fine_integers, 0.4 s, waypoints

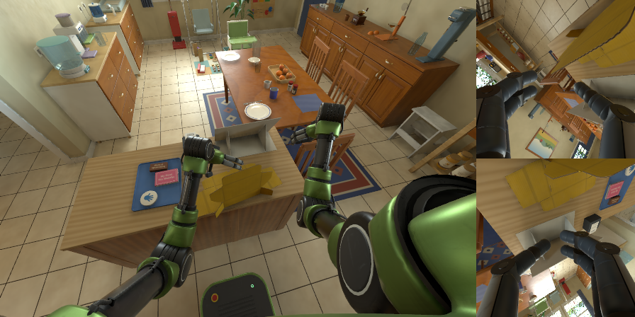R 604 -424 1201, 37 42 -83, -1 89 45, 12, tips 0 -16 146, 12 14 147, -12 14 147. L 555 -118 1188, -2 -72 -69, 69 49 -53, 50, tips 0 34 145, 12 -33 147, -12 -33 146. Base. Head -14 52. Camera 107 -21 1824, 59 -15 -79, -25 -97 0
60354,-42364,120126,1144,26912,6477,1236,0,-1554,14587,1151,1417,14656,-1151,1366,14678,55521,-11844,118846,9997,24627,-10625,4982,0,3411,14527,1152,-3265,14659,-1151,-3298,14630,0,0,0,-2491,9116

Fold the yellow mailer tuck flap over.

60357,-42347,120133,1143,26910,6480,1243,0,-1534,14592,1151,1361,14704,-1151,1377,14674,55980,-14447,117321,15177,24515,-5808,4932,0,3373,14530,1151,-3292,14662,-1152,-3327,14634,-1,-4,-1,-2504,9139
